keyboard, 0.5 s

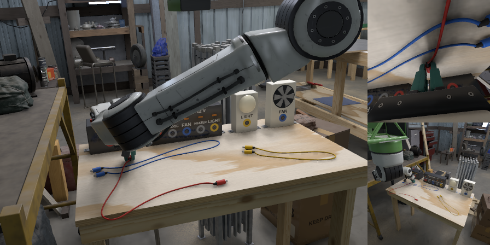R -209 478 1048, -13 87 48, -97 0 -25, 12. Base. Camera 1318, -2 33 94, 100 5 0

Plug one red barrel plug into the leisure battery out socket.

> a18 r49 w28 i1 x12
